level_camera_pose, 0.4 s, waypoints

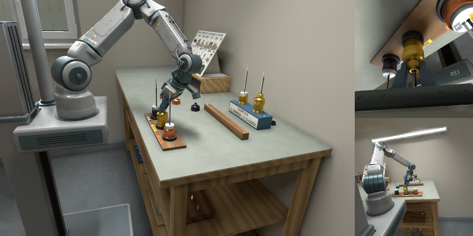R -53 336 893, -45 86 21, -42 0 -91, 24. Base. Camera 432, 1 39 92, 100 -2 0
R487584473455586521458500409024 B500500500

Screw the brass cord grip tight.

R487583473451587490521500402039
